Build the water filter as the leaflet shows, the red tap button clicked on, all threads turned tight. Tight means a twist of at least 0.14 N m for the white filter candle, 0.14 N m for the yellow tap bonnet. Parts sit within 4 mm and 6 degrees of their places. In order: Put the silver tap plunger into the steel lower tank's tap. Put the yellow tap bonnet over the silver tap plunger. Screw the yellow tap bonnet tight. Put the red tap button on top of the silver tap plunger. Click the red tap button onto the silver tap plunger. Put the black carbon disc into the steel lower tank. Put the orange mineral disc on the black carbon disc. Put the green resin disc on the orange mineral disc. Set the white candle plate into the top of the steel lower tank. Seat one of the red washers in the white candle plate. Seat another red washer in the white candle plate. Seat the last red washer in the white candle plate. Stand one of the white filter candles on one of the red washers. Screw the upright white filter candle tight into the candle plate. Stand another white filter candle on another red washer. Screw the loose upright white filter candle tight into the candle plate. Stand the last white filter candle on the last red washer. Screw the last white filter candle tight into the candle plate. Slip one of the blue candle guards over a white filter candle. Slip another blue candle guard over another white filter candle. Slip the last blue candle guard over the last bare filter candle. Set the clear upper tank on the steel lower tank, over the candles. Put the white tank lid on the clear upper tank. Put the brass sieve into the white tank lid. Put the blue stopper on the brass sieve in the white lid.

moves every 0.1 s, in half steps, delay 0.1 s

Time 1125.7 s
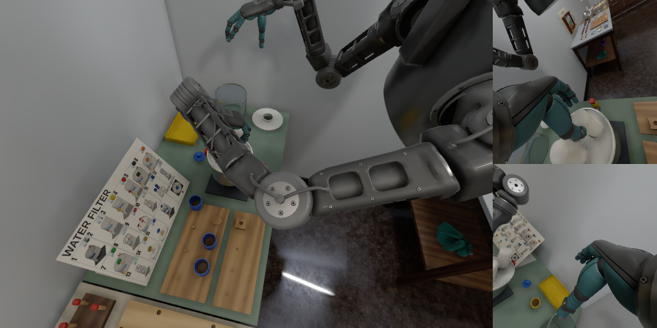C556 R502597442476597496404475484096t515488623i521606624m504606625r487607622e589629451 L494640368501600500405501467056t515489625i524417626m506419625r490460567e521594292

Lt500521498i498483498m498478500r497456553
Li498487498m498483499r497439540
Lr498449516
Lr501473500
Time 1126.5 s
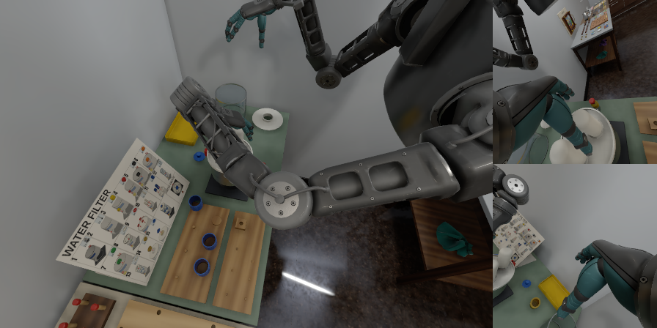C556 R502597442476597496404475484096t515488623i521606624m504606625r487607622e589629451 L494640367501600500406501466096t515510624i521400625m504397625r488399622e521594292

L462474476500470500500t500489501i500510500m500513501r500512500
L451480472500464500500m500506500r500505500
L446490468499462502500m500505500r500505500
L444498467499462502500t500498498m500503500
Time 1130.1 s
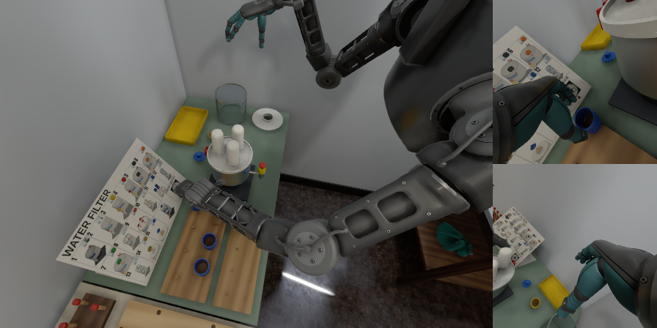C556 R502597442476597496404475484096t515488623i521606624m504606625r487607622e589629451 L455698344499600499574500432064t515493625i521414625m504414625r488413621e539615278

L506518502
L506532502
L504540501
L502534501
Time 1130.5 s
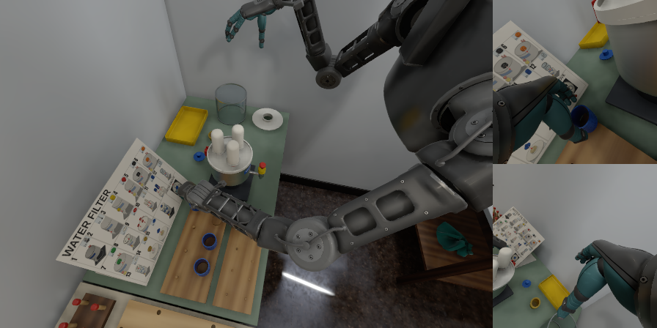C556 R502597442476597496404475484096t515488623i521606624m504606625r487607622e589629451 L456704345500600500574500433064t515493625i521414625m504414625r488413621e539616282

L500520500
L500508500
hold
hold
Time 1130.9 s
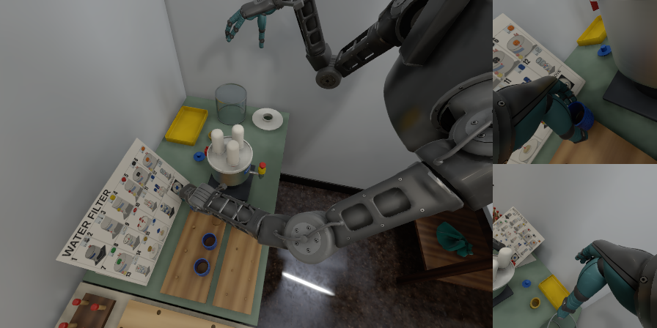C556 R502597442476597496404475484096t515488623i521606624m504606625r487607622e589629451 L456707345500600500574500433064t515493625i521414625m504414625r488413621e539617284

Lt500490500i500511500m500512500r500512500
hold
Lt500490500i500511500m500511500r500511500
Lt500502500i500502500m500501500
Lt500497499i500502499r500504500
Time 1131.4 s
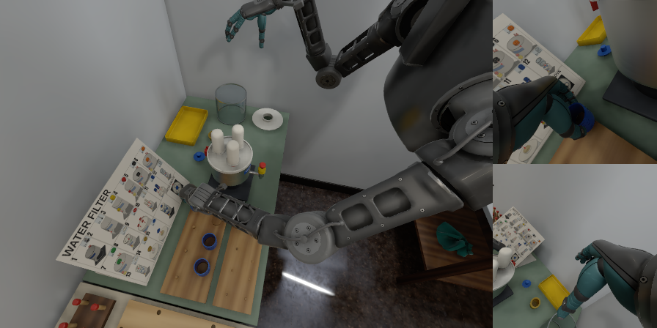C556 R502597442476597496404475484096t515488623i521606624m504606625r487607622e589629451 L456707345500600500574500433047t515486625i521424626m504424626r488425622e539617284

Lt500491498i500503499m500501499
Lt501487498i500505499m500503499
Lt501490499
Lt501489499i500508499m500506499r500502500
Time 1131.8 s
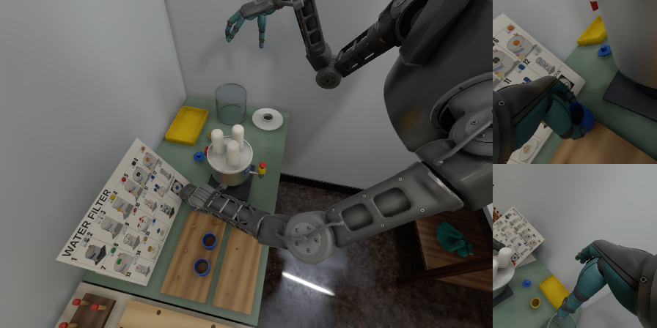C556 R502597442476597496404475484096t515488623i521606624m504606625r487607622e589629451 L456707345500600500574500433046t515484624i521423625m504423625r488428621e539617284

hold
hold
hold
L500476500500498500500
L499450502500496500500
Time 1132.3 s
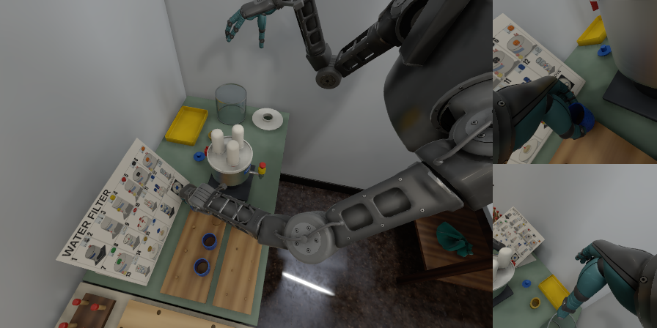C556 R502597442476597496404475484096t515488623i521606624m504606625r487607622e589629451 L456707345500600500574500433046t515485624i521424625m504424625r488430621e539617283

L497422501500492500500
L501408503500488500500
L502398505500486500500e497478452
L505394509501486498500
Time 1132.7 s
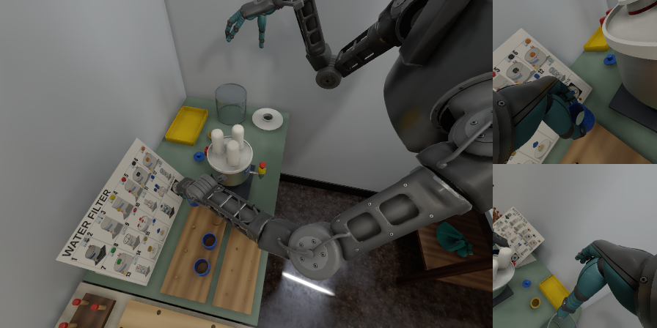C556 R502597442476597496404475484096t515488623i521606624m504606625r487607622e589629451 L456690345500600500578500438046t515485624i521424625m504424625r488430621e540614273

L506392513500484500500
L509394516500484500500
L514394520500484500500
L515394523501484498500
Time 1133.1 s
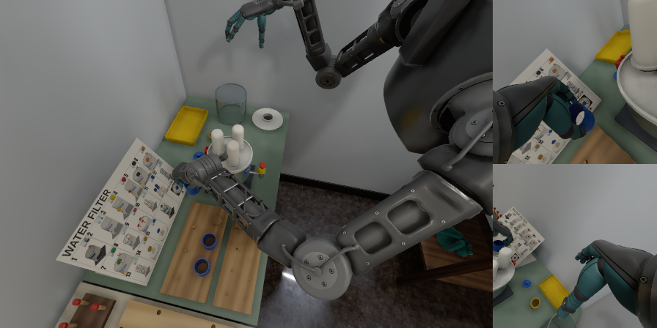C556 R502597442476597496404475484096t515488623i521606624m504606625r487607622e589629451 L458671348500600500584500445046t515485624i521424625m504424625r488430621e539611268

L516398530499482497500
L521402534498482499500
L526402543500484500500e477484521
L531408547500484500500e474484528
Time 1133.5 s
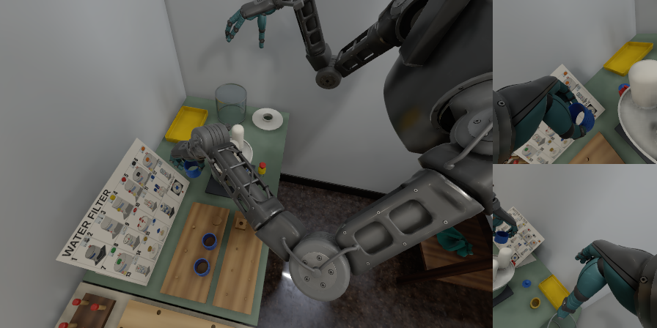C556 R502597442476597496404475484096t515488623i521606624m504606625r487607622e589629451 L461650353500600500590499456046t515485624i521424625m504424625r488430621e536608269

L535414554500484500500e471486540
L540422563501484498500
L545436571501484498500
L550452575498486499500
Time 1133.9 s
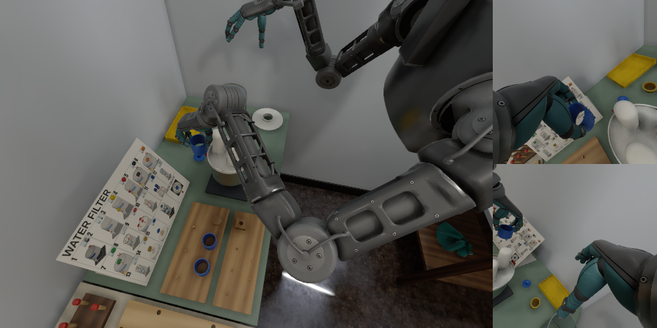C556 R502597442476597496404475484096t515488623i521606624m504606625r487607622e589629451 L468632364501600500594500467046t515485624i521424625m504424625r488430621e531605276

L549480573498488499500
L542506564500490500500
L527524541500492500500
L514528520500494500500
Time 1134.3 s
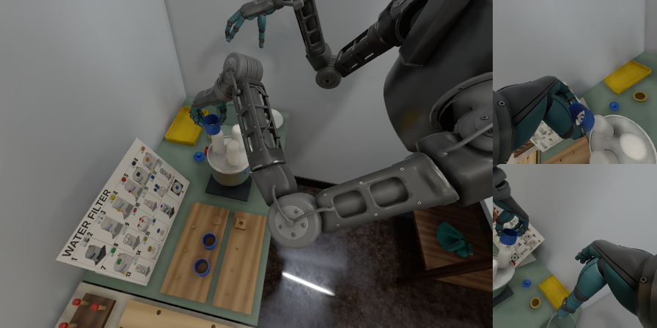C556 R502597442476597496404475484096t515488623i521606624m504606625r487607622e589629451 L478626379501600500597499476046t515485624i521424625m504424625r488430621e528606290

L504520506
hold
L500502500
hold
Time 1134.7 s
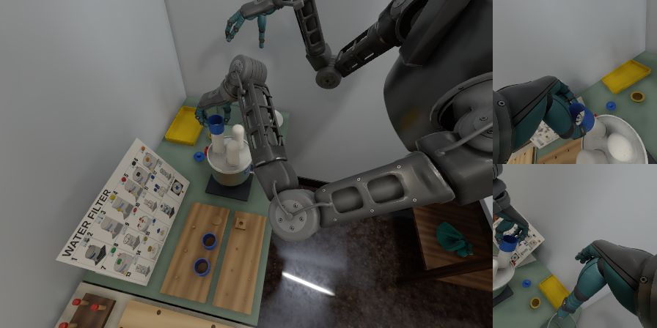C556 R502597442476597496404475484096t515488623i521606624m504606625r487607622e589629451 L480630381501600500598499479046t515485624i521424625m504424625r488430621e530608292

hold
L499502502
L499508502498500499500
L499514502
L500516500
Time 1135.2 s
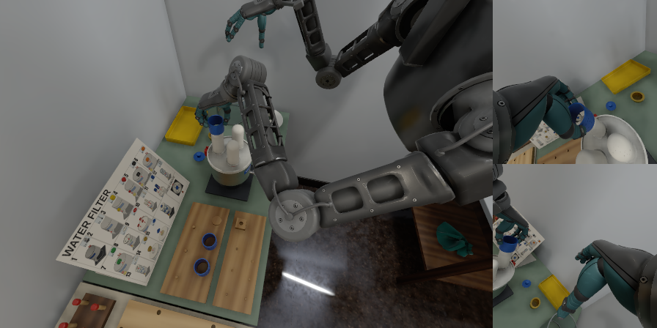C556 R502597442476597496404475484096t515488623i521606624m504606625r487607622e589629451 L479631382501600499598499479046t515485624i521424625m504424625r488430621e530608293

L500518500
L500522500t499488499i499507499
L500538500e507506494
L500556500
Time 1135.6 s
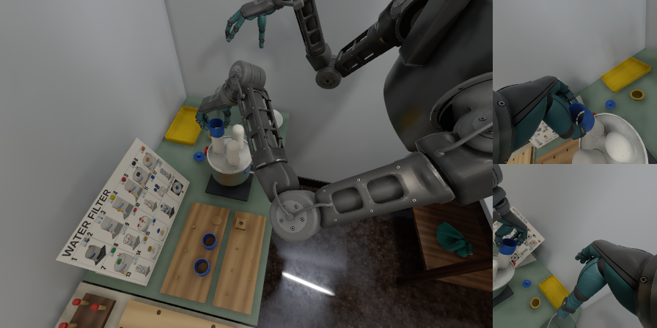C556 R502597442476597496404475484096t515488623i521606624m504606625r487607622e589629451 L479635382501600499598499479046t515485624i521424625m504424625r488430621e531609292

L500566500
L502568501
L500568500499500502500
L500564500
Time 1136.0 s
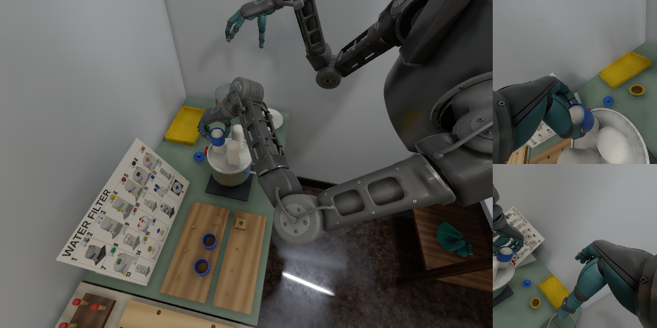C556 R503597442476597496404475484096t515488623i521606624m504606625r487607622e589629451 L479647382501600499598498479046t514485625i520424625m504424625r488430621e534613291

L500546500
L500524500
hold
Lt501488498m501505499
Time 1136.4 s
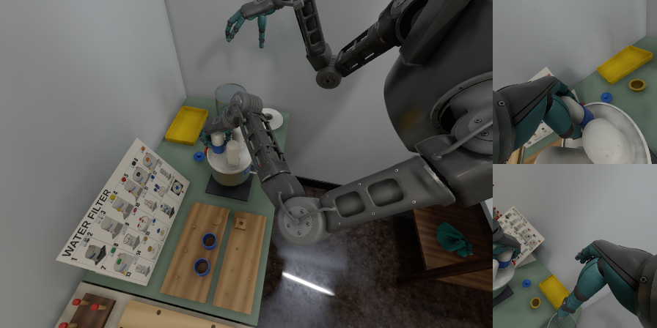C556 R503597442476597496404475484096t515488623i521606624m504606625r487607622e589629451 L479657382501600499598499479046t514485625i520424625m504424625r488430621e536615291

hold
hold
L504502495
L506502491
hold
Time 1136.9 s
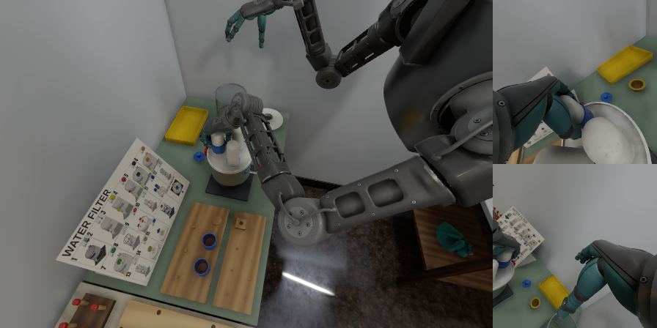C556 R502597442476597496404475484096t515488623i521606624m504606625r487607622e589629451 L480657381500600499598499479046t515485624i521424625m504424625r488430621e536615291

Lt501491499i500506499m500504499
Lt500497500i500502500m500501500
Lt500501500i500499500m500499500r500499500
Lt499503500i500497500m500497500r500496500
Lt499505500i500495500m500495500r500494500
Lt500506500i500493500m500492500r500486500
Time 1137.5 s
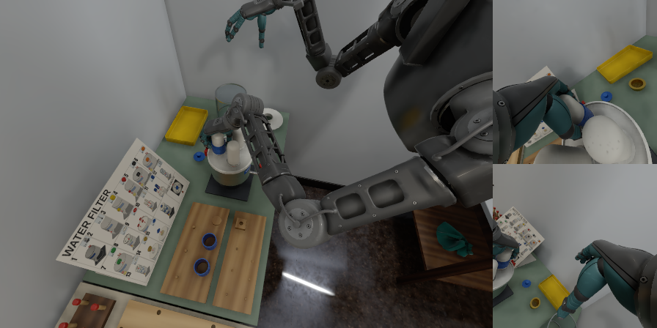C556 R502597442476597496404475484096t515488623i521606624m504606625r487607622e589629451 L480657381501600499598499479051t515487624i521421625m504422625r488428622e537616290

Lt500504500m500495500
Lt500501500i500498500
hold
hold
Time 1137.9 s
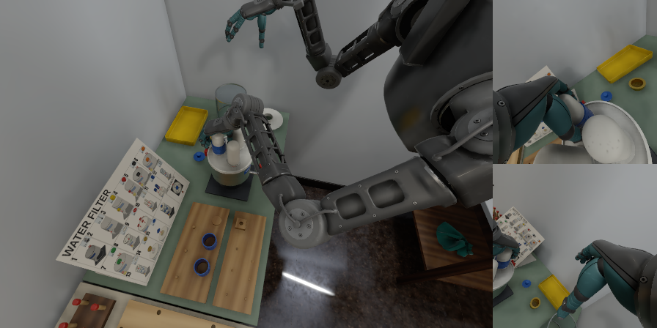C556 R502597442476597496404475484096t515488623i521606624m504606625r487607622e589629451 L480657381501600499598499479060t515491624i521416625m504416625r488415622e537616290

L500474500e488490497
L500446500e482482497
L498418499
L499408497
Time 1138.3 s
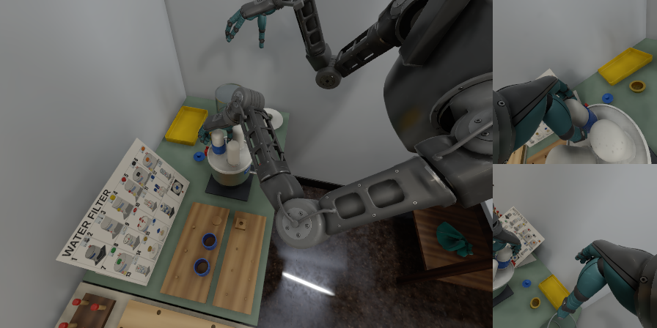C556 R502597442476597496404475484096t515488623i521606624m504606625r487607622e589629451 L480648380500600499598499479060t515491624i521416625m504416625r488415621e534613290

L499418487
L495438468t500502500i500498500m500498500r500498500
L493470437
L487494413e514492422
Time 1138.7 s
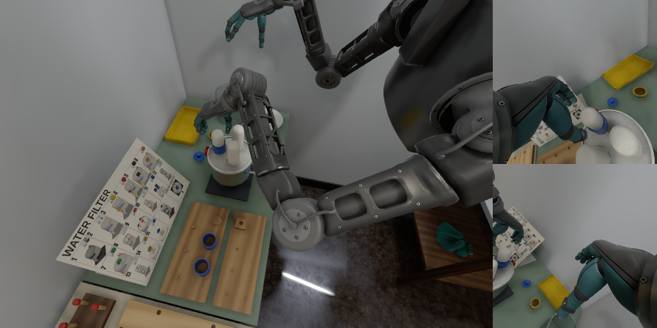C556 R502597442476597496404475484096t515488623i521606624m504606625r487607622e589629451 L479635374500600499598499479063t515492624i521414625m504414625r488414622e532609285

L487518396e525494404
L486532394e534494402
L488542394e542492405
L487546396
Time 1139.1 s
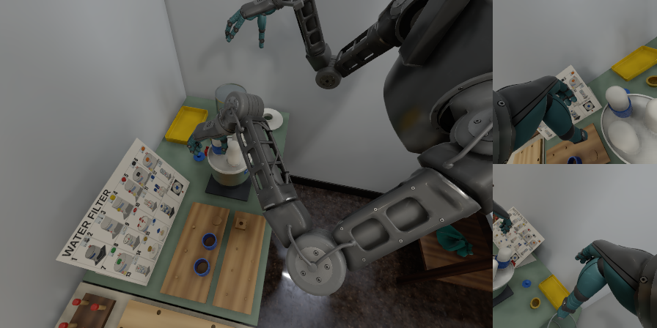C556 R502597442476597496404475484096t515488623i521606624m504606625r487607622e589629451 L477640353501600499598499479064t515493624i521414625m504414625r488413621e538608266

L486550398502500501500
L487554401
L489556401
L489558403
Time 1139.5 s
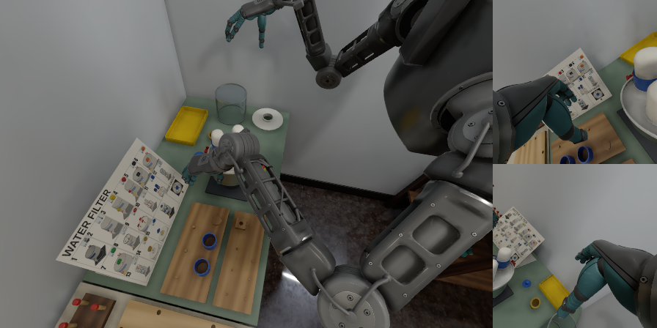C556 R503597442476597496404475484096t515488623i521606624m504606625r487607622e589629451 L474651332500600500598500479064t515493624i521414625m504414625r488413621e548605250

L489562403
L488564405500502500500
L489568408
L488570409
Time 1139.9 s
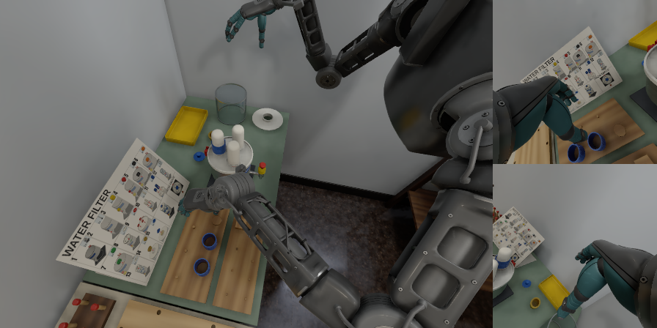C556 R502597442476597496404475484096t515488623i521606624m504606625r487607622e589629451 L472664312501600500597499478064t515493624i521414625m504414625r488413621e556601240

L489572414e520484478
L490576417
L490582421
L494586429
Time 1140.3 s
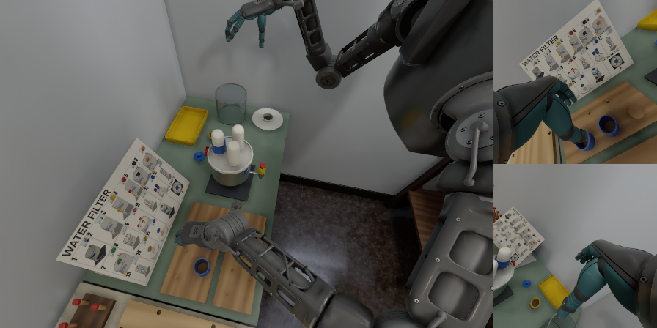C556 R502597442476597496404475484096t515488623i521606624m504606625r487607622e589629451 L470680295501600500597499478064t515493624i521414625m504414625r488413621e560599237

L494584444
L495578457500500500500
L497562475
L499544487
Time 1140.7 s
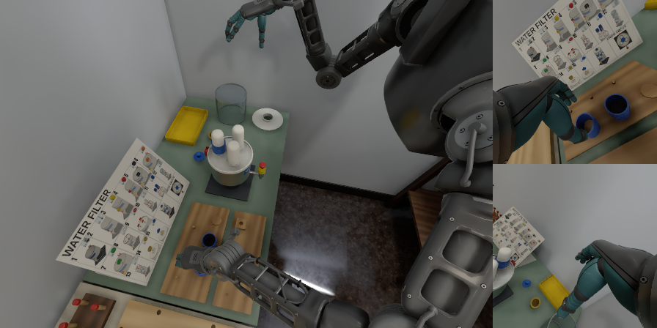C556 R502597442476597496404475484096t515488623i521606624m504606625r487607622e589629451 L469696285501600500597499478064t515493624i521414625m504414625r488413621e560603240

L500522496
L500508500
hold
hold
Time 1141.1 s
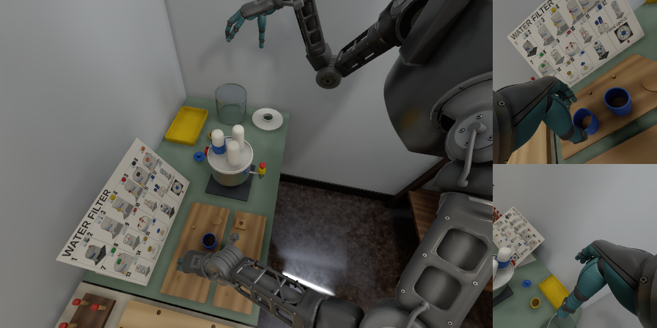C556 R502597442476597496404475484096t515488623i521606624m504606625r487607622e589629451 L469699285501600500597499478064t515493624i521414625m504414625r488413621e560605241

L504508500
L504518500503498499500
L504532500
L502538501500500500500
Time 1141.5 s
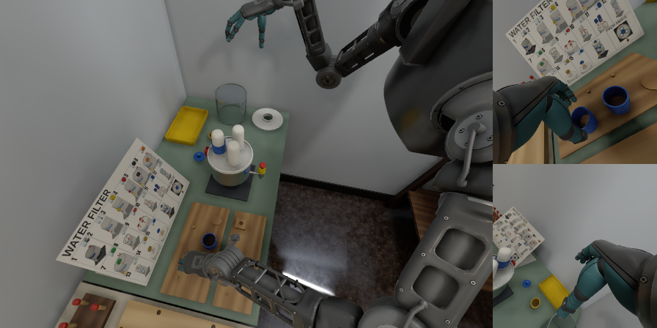C556 R503597442476597496404475484096t515488623i521606624m504606625r487607622e589629451 L469702285501600501598499479064t515493624i521414625m504414625r488413621e560606242

L501532503
L500520500
L498508499
hold
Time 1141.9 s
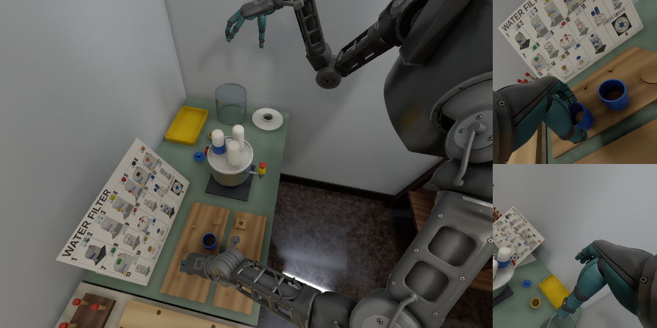C556 R502597442476597496404475484096t515488623i521606624m504606625r487607622e589629451 L469707285501600501598499478064t515493624i521414625m504414625r488413621e560609245

L500500500
Lt500494500i500506500m500506500r500506500
Lt500488500i500512500m500512500r500512500
Lt500488500i500512500m500512500r500512500
Lt501497500i500501500m500501500r500506500
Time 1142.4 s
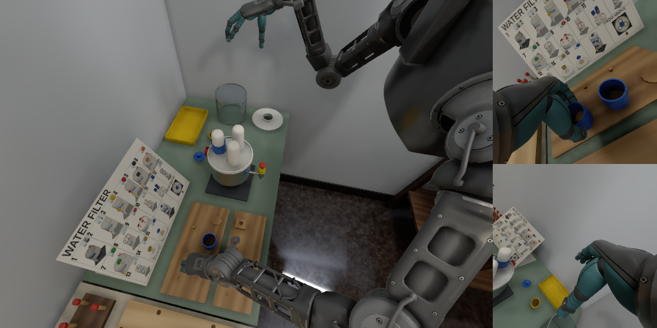C556 R502597442476597496404475484096t515488623i521606624m504606625r487607622e589629451 L469707285501600501598499478053t515487624i521420625m504420625r488419622e560609245

Lt501493499i500501499m500499499r500502500
Lt501488498i500504499m500501499
Lt500490498
Lt500490499i500508499m500506499r500502500
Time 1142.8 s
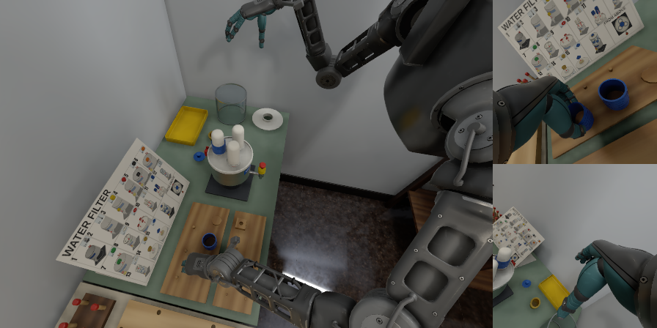C556 R502597442476597496404475484096t515488623i521606624m504606625r487607622e589629451 L469707285501600501598499478046t515483624i521422625m504421625r488426622e560609245

Li499509499
Lr500502500
Li500507499
L500496500
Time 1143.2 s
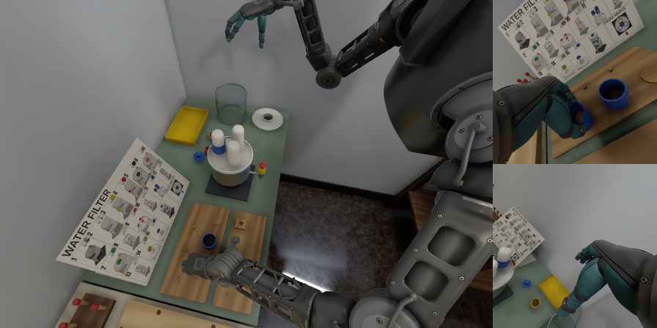C556 R502597442476597496404475484096t515488623i521606624m504606625r487607622e589629451 L469707285501600501598499478046t515484624i521423625m504423625r488427622e560609245

L500474500
L499448502500502500500
L501418509500506500500
L503400519500510500500e500442457
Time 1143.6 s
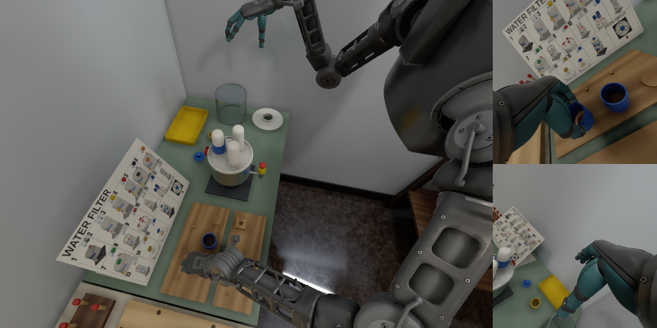C556 R502597442476597496404475484096t515488623i521606624m504606625r487607622e589629451 L469700285501600501597499477046t515484624i521423625m504423625r488428622e561604240

L507390531500510500500
L511392539501512498500
L514398551501512498500
L516402558501512498500
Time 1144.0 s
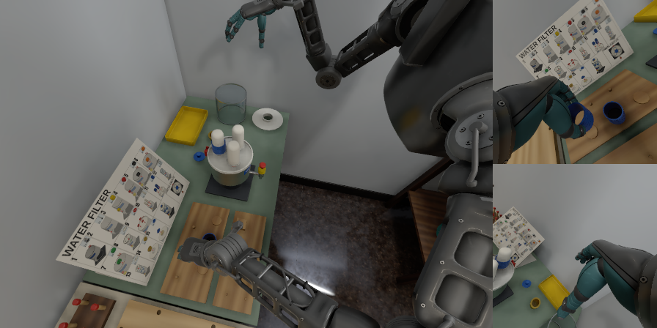C556 R502597442476597496404475484096t515488623i521606624m504606625r487607622e589629451 L471678292501600501595499470046t515484624i521423625m504423625r488428622e561593233

L519406566500512500500
L520410570500512500500
L521416577501512498500
L522420582503512499500
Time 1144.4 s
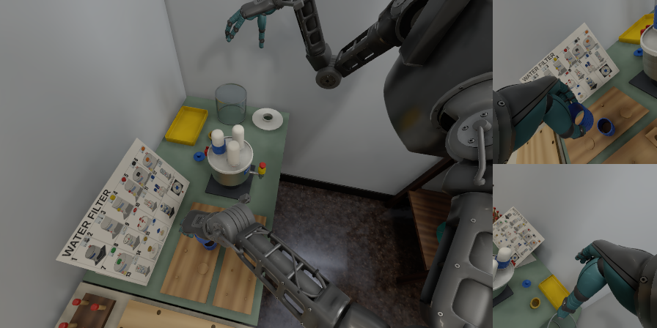C556 R502597442476597496404475484096t515488623i521606624m504606625r487607622e589629451 L475659305501600500592499462046t515484624i521424625m504423625r488428622e559590233

L524426587502514501500
L526430587500514500500
L528434593501512498500e458514535
L527436595501512498500
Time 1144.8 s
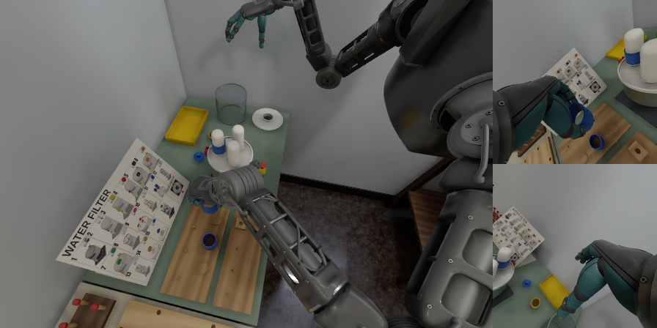C556 R503597442476597496404475484096t515488623i521606624m504606625r487607622e589629451 L480644323501600501588499453046t515484624i521424625m504423625r488428622e552592238

L527442596500512500500
L530446600500514500500
L531452602500514500500
L531454602501512498500
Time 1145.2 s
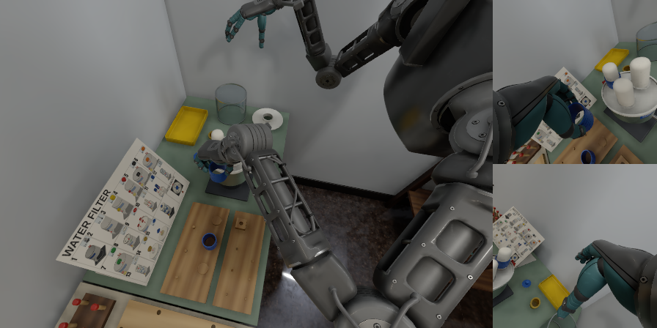C556 R503597442476597496404475484096t515488623i521606624m504606625r487607622e589629451 L486632343501600501584499445046t515484624i521424625m504423625r488428622e542597249

L530462604501512498500
L531466607500512500500
L532476609502512501500
L533486607502510501500e462510591
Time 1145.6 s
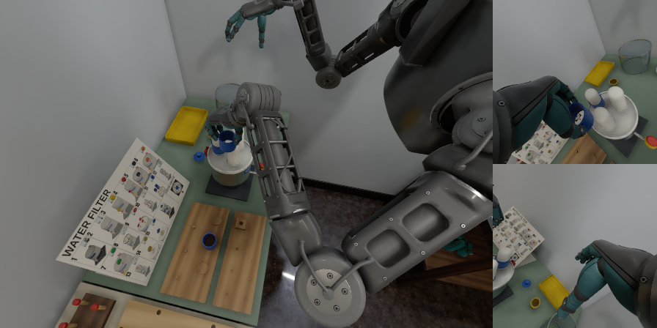C556 R502597442476597496404475484096t515488623i521606624m504606625r487607622e589629451 L492625362502600500579499439046t515484624i521424625m504423625r488428622e534600262

L529504597500510500500e472508582
L524520582500508500500
L516532553500506500500
L509534525
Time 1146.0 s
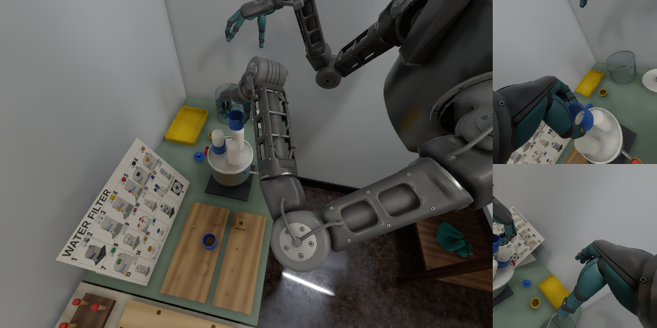C556 R502597442476597496404475484096t515488623i521606624m504606625r487607622e589629451 L498626384502600500575499433046t515484624i521424625m504423625r488428622e528604281

L504524506500502500500
hold
hold
L498498499
